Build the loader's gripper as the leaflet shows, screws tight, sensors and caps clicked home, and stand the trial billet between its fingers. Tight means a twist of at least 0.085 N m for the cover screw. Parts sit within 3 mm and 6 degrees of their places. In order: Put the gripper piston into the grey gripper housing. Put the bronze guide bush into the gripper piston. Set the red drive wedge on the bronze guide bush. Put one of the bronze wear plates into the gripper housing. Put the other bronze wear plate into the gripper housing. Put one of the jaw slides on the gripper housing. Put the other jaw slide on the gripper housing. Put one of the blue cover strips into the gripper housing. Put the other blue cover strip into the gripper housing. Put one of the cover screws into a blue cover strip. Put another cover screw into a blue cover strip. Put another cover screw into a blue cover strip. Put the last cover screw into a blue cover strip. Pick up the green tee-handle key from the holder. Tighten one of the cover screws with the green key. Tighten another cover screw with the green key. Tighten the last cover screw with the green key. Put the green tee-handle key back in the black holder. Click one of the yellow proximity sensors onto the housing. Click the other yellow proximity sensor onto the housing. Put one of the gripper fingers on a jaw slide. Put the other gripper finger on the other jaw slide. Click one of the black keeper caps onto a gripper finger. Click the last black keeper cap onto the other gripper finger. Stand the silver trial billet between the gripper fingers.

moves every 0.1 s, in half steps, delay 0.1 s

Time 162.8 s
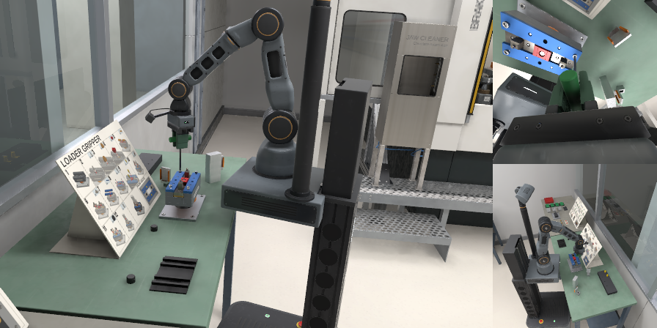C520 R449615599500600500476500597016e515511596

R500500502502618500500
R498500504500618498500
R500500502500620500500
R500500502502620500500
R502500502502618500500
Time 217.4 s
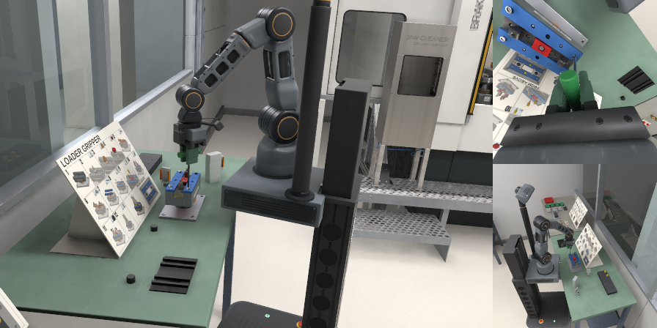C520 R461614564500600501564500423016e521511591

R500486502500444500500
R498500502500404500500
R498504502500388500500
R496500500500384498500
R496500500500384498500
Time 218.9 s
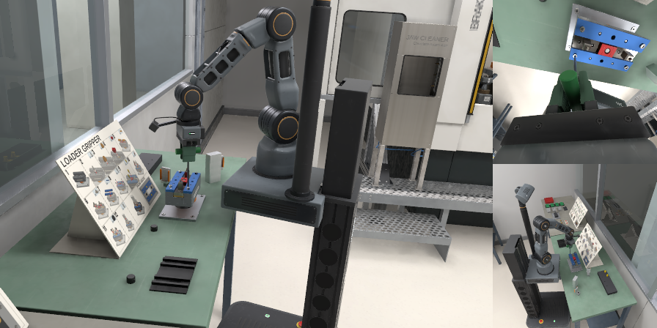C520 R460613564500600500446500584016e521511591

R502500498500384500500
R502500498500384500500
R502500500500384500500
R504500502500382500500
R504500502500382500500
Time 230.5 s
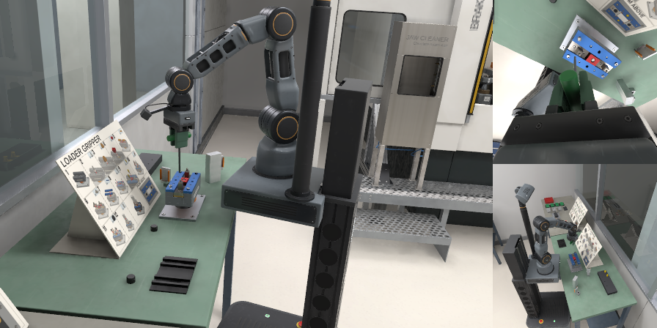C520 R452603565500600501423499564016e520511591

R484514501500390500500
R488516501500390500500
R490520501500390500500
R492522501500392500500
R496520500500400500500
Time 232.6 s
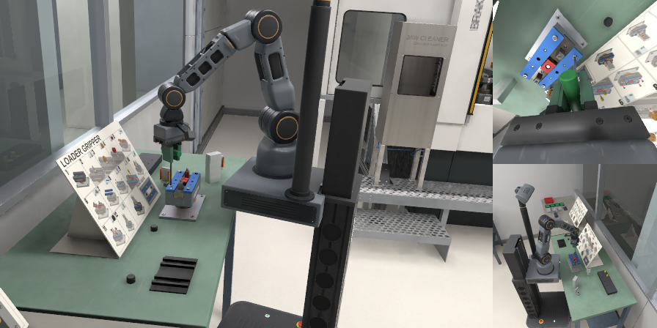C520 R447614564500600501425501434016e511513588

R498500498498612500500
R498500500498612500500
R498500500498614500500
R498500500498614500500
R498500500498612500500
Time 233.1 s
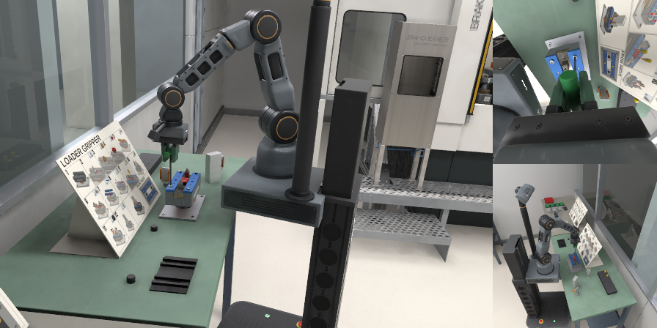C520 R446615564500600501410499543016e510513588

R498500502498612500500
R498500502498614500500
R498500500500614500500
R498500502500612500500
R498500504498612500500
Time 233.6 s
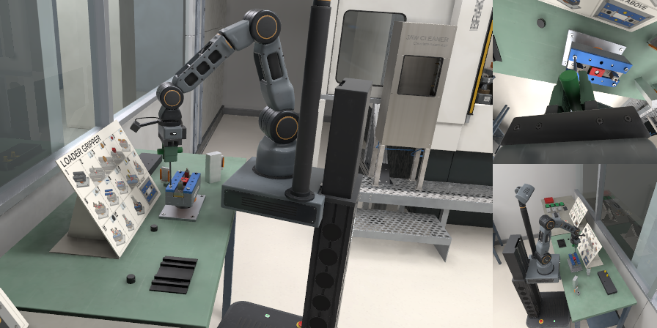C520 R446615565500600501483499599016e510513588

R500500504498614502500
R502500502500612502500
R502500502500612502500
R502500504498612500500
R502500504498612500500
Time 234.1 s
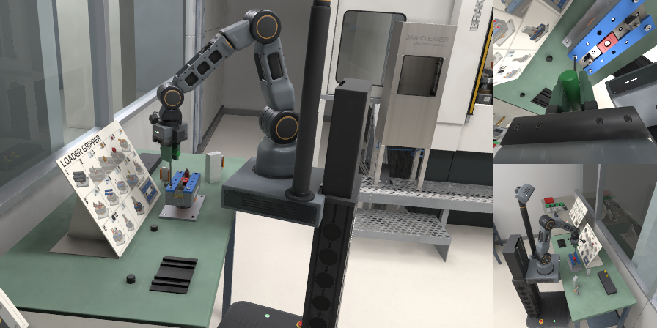C520 R446615566500600501578500563016e510513588

R502500502500614500500
R502500500502614500500
R502500500502612500500
R504500500500612502500
R504500500500614502500
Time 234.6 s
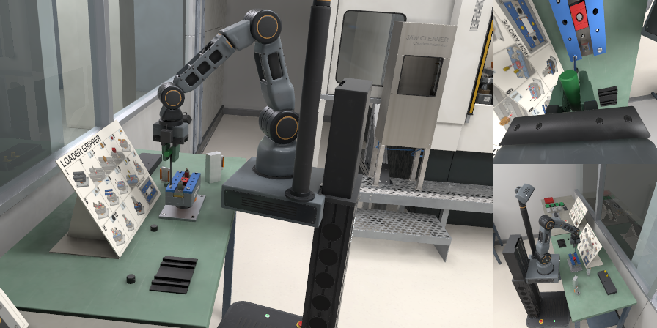C520 R447615566500600501593500463016e511513588

R502500500500604500500
R502490500500558500500
R502482500502500500500
R500486500502442500500
R496500500500404498500
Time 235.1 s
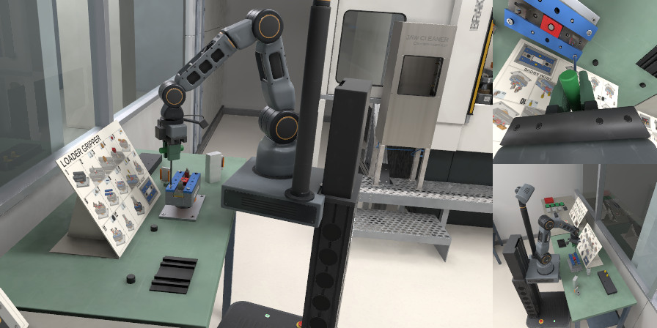C520 R448612566500600501565501424016e512512589

R496504502500388498500
R498500502500384500500
R498498500500384500500
R496500498500384500500
R494500499500384498500
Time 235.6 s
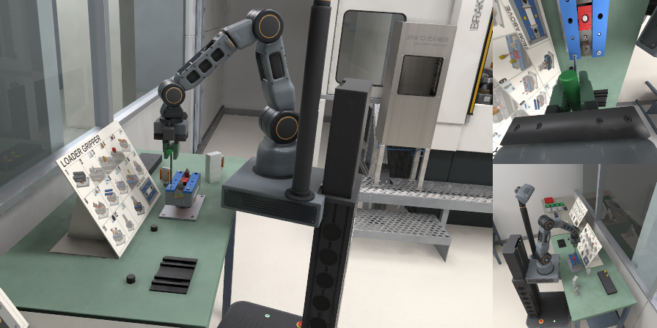C520 R447613566500600501598500520016e512513588

R496500498500384498500
R500500498500382500500
R500500498500382500500
R498498498500384498500
R498500498500384498500
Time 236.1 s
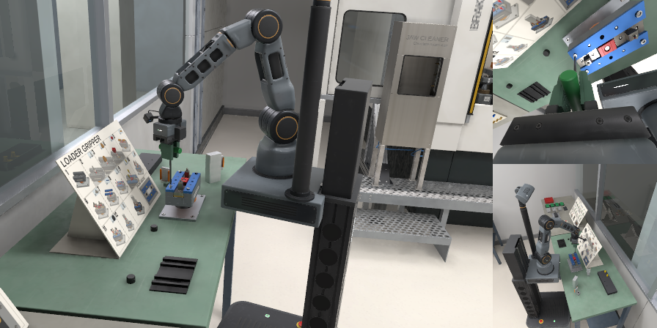C520 R446613565500600501527499596016e511513588

R502500498500382500500
R504500496500382500500
R502500498500384500500
R502500498500384500500
R504500498500384500500
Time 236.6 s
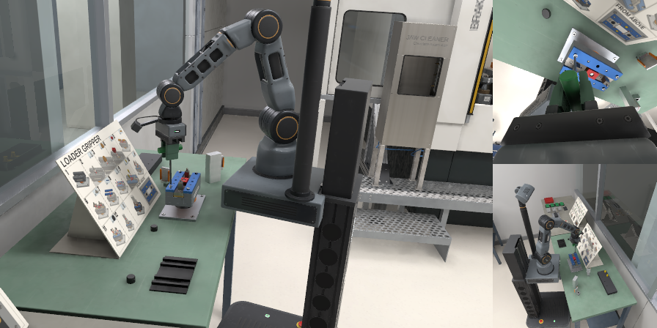C520 R446613564500600500426500567016e511513588

R504498500500382500500
R502498500500382500500
R504500500502382500500
R504500500502382500500
R500500502500384498500
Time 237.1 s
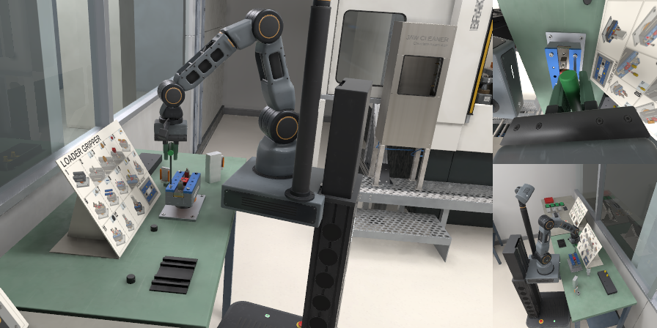C520 R447613564500600501407500464016e512513588

R500500504500384498500
R502500504500392500500
R502498502500432500500
R500498500500476500500
R500500500500496500500
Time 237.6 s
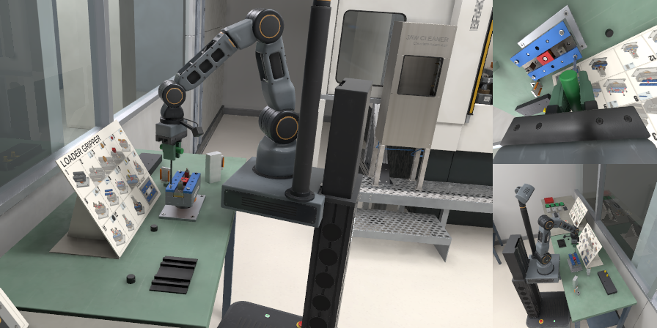C520 R448613565500600501465501406016e512512588

hold
R500500500
R500508500
R500514500500508500500
R500512498500548500500
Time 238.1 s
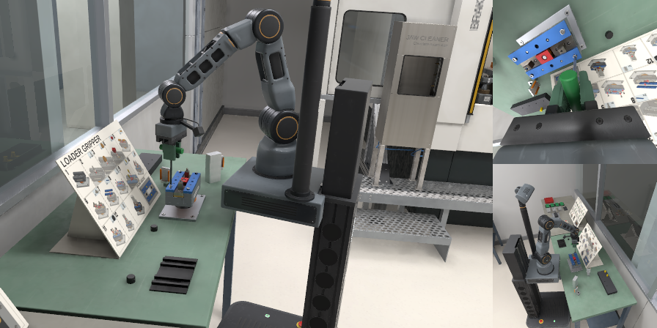C520 R448614565500600501465501406016e511513588

R500506498498594500500
R500502498498616500500
R500502498498618500500
R496502498500618498500
R496502498500618498500
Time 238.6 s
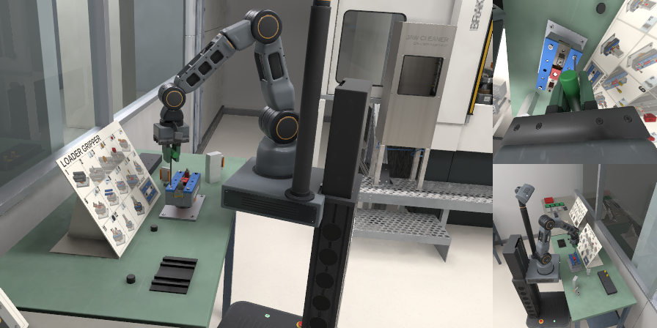C520 R447615564499600501405499470016e510513588

R498502500498618500500
R498502502498618502500
R498500502498620500500
R496502502500620498500
R498500502500618500500
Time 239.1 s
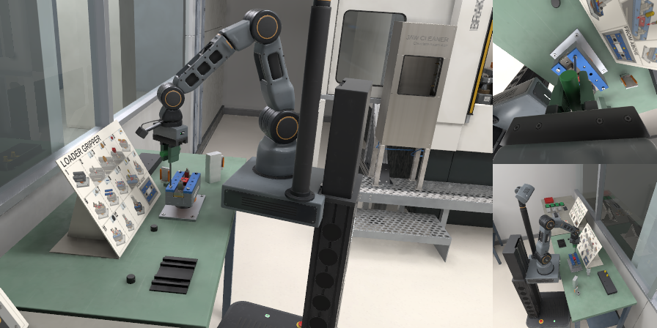C520 R446615565500600501431499573016e510513588

R498500502500618500500
R498502504500618500500
R500502504500618500500
R502502504500620502500
R502502504500620502500
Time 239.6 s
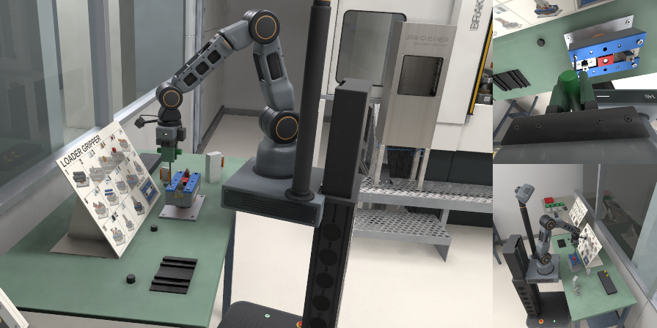C520 R446615565500600501535499594016e510513588

R502502504500618500500
R502500504500618500500
R502500504500618500500
R504502502500618500500
R504502502500620500500
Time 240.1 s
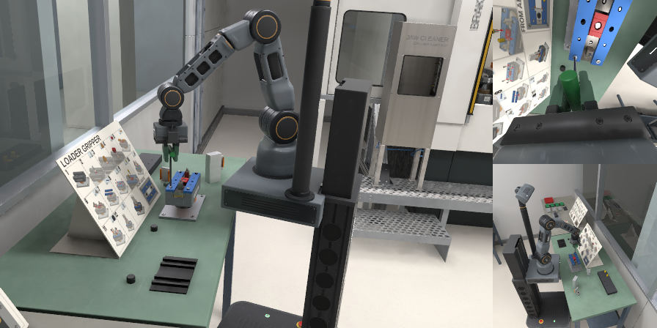C520 R447615566500600500600500510016e510513588

R504502500502620500500
R504502498502618500500
R504500500500608500500
R504492500500560500500
R502484502500502500500
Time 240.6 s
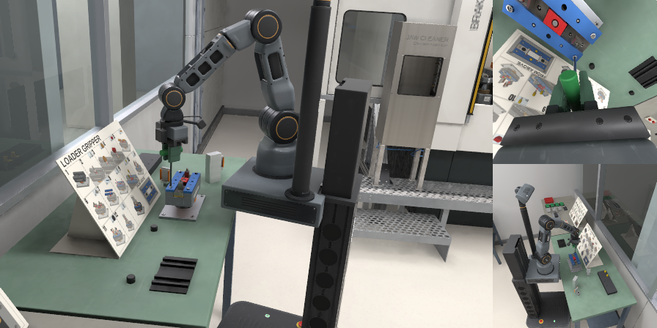C520 R448615566500600500559500419016e511513588

R498486500502444498500
R496496502500404498500
R496502502500386500500
R496500500500384500500
R498498500500384500500
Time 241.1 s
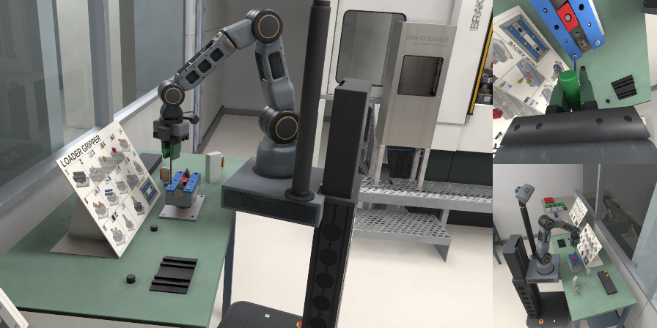C520 R447613566500600501599500488016e512513589

R496500500500382500500
R496500498500382500500
R498500498500384500500
R496500498500384498500
R498500498500384498500
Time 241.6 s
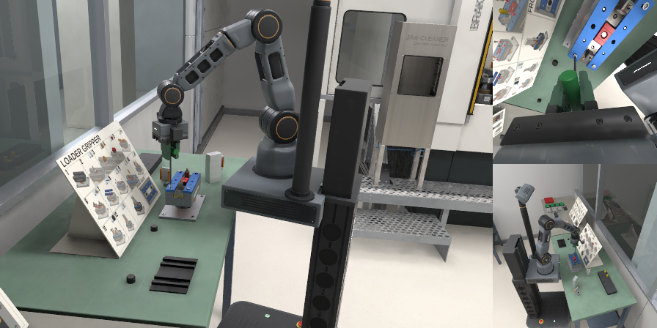C520 R446613566500600501565500576016e511513588

R500500496500382500500
R502500496500382500500
R502500496500382500500
R502500498500382500500
R502500498500384500500
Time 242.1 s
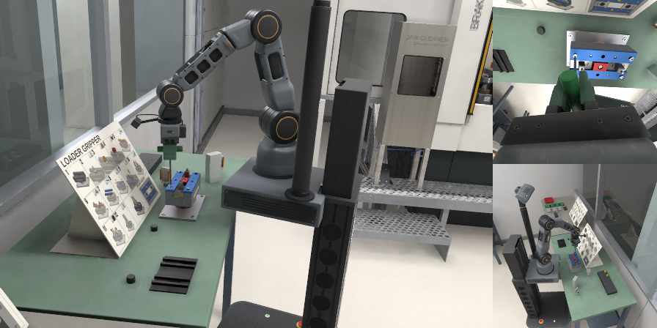C520 R446613565500600500461500592016e511513588

R502498498500384500500
R502500498500384500500
R504500498502384500500
R506500497502382500500
R502498500500382498500
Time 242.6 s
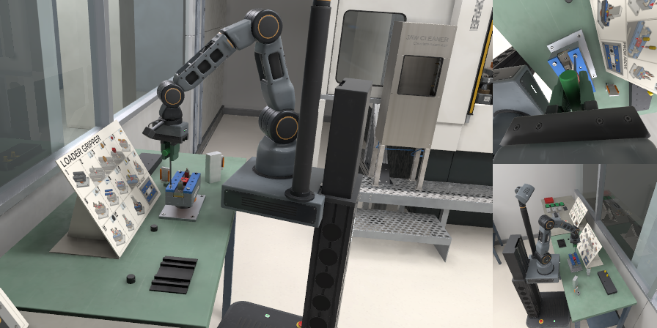C520 R447613564500600501400500507016e511513588

R502498502500382498500
R502500504500384500500
R504500504500384500500
R502500504500392500500
R500500502500432500500
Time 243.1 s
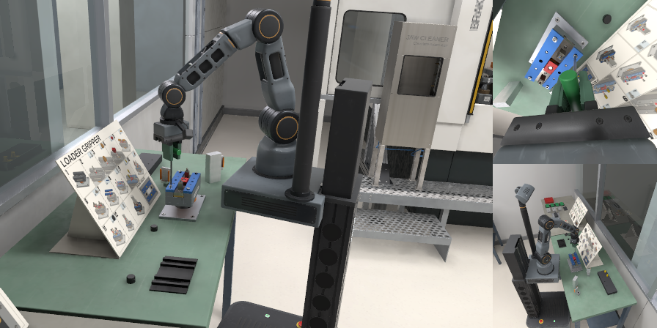C520 R448613565500600501456501410016e512513588

R500500500500476500500
hold
hold
R500506500500500500500
R500514500500506500500
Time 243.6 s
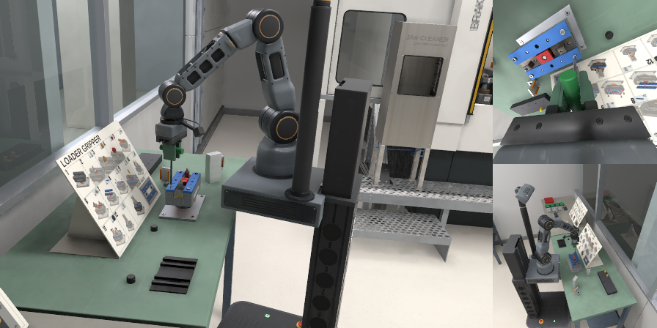C520 R448613565500600501466501406016e512513588

R500510498500548500500
R500504496500594500500
R500500498498614500500
R500500498498618500500
R496500500498620498500
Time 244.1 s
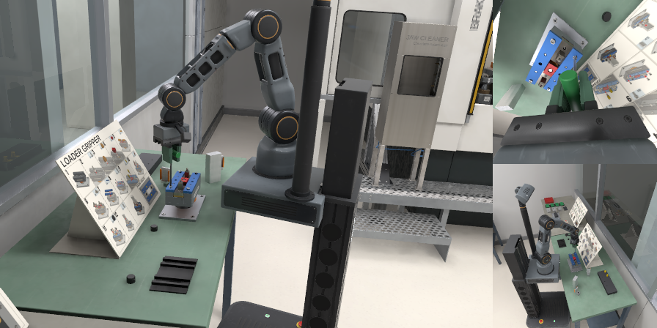C520 R447615564499600501414500449016e511513588

R496500500498620498500
R498500498500618500500
R498500500500618500500
R498500500500620500500
R498500504498618500500
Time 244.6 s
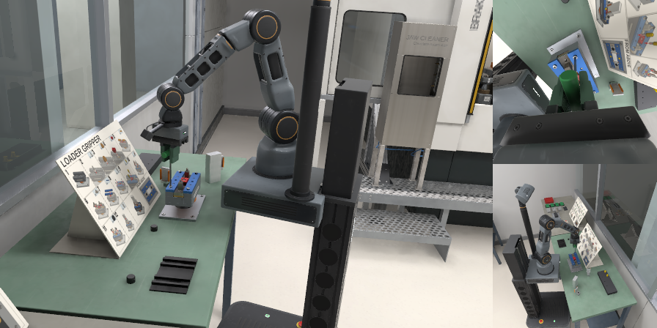C520 R446615564500600501417499555016e510513587

R498500502500618500500
R498500504500618500500
R500500504500618500500
R500500504500618500500
R500500504500620500500
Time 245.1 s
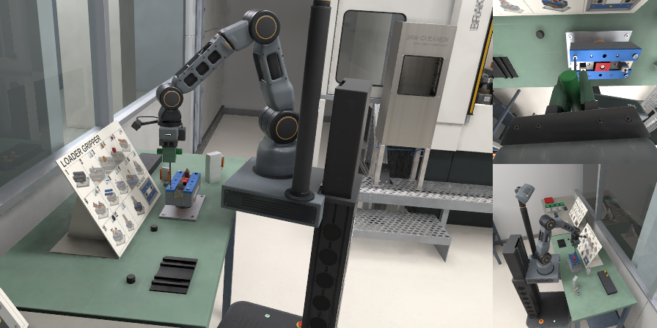C520 R446615565500600501513499599016e510513588

R502500504500620500500
R504500504500620502500
R504500504500618500500
R504500502500618500500
R506500501500618500500
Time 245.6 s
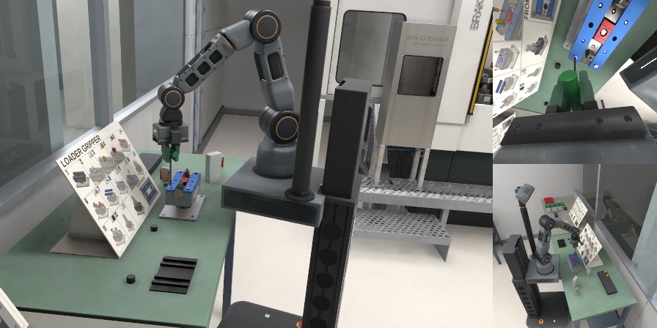C520 R447615566500600500595500532016e510513588

R506500501500618500500
R504500500500618498500
R504500500500620498500
R504498500500610500500
R504490500500560500500
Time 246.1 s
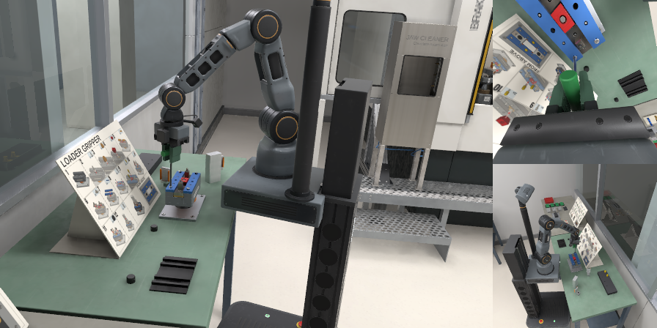C520 R448615566500600500571500429016e511513588

R500482500502502498500
R498488500502444498500
R498498502500402500500
R498502502500386500500
R496500502500386500500
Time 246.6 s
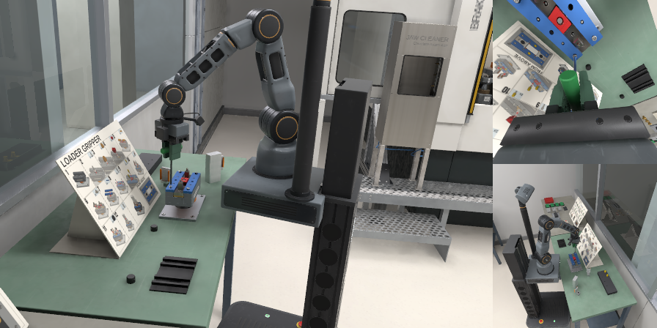C520 R448613566500600501590500457016e512512589

R494500501500384498500
R494500499500384498500
R496500498500382500500
R498500498500382500500
R500498498500384500500
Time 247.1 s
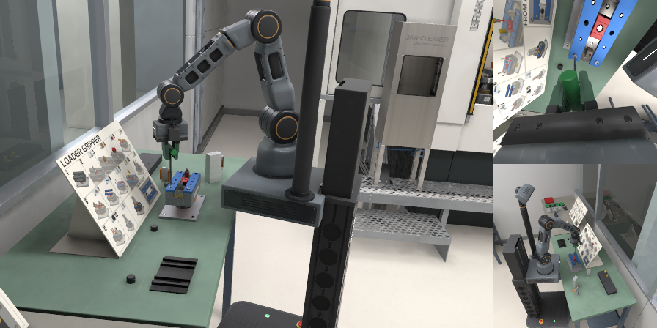C520 R446613566500600501580499561016e511513588

R498498496500384498500
R498500496500382498500
R500500496500382500500
R502500498500384500500
R504500498500384500500
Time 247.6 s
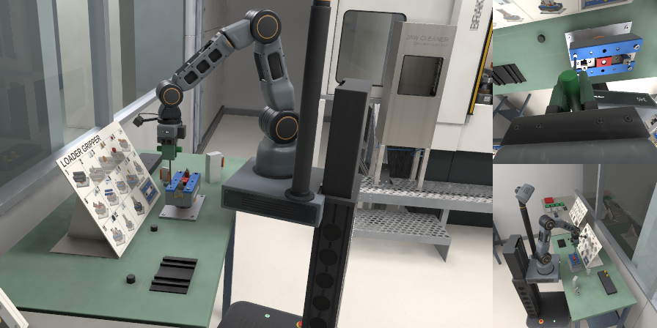C520 R446613565500600501482499598016e511513588

R500500498500382498500
R500500498500382498500
R504500498500384500500
R506500497500382500500
R504500500500382500500
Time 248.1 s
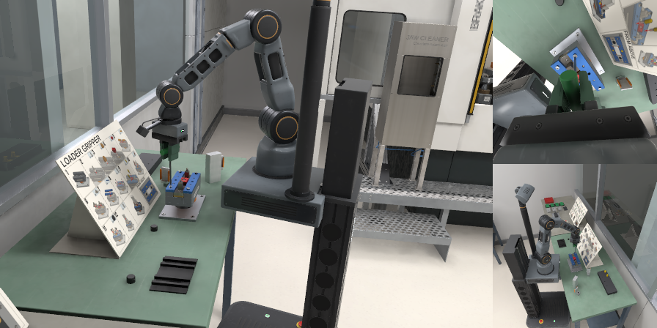C520 R447613564500600501404500528016e511513588

R504500502500384500500
R504498502500384500500
R502498502500384500500
R502500502500382500500
R502500504500390500500
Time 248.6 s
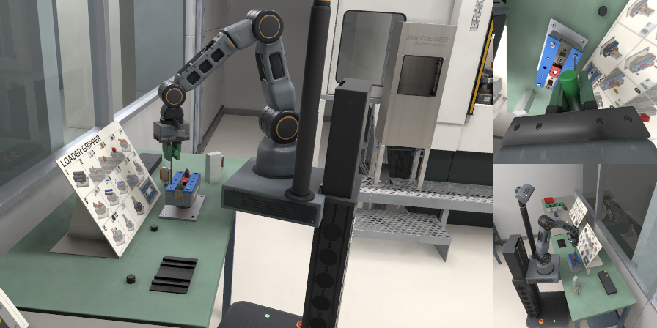C520 R448613564500600501431501427016e512513588

R502498502500432500500
R500500502500476500500
hold
R500500500
R502500500500500500500
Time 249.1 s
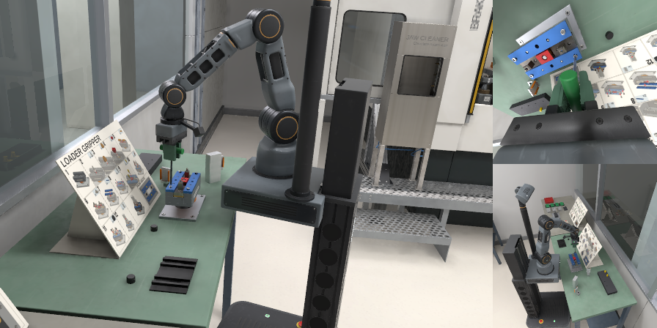C520 R448613565500600501466501406016e512512588

R500508498
R500514498500508500500
R500510498500550500500
R500504496500594500500
R498500498498614498500
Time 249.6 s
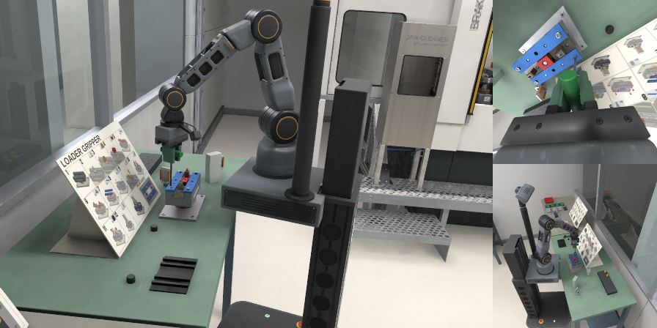C520 R448615564499600501435500424016e511513588

R498500498498618498500
R498502498498618500500
R498502498500618500500
R496502500498620498500
R496502502498620498500
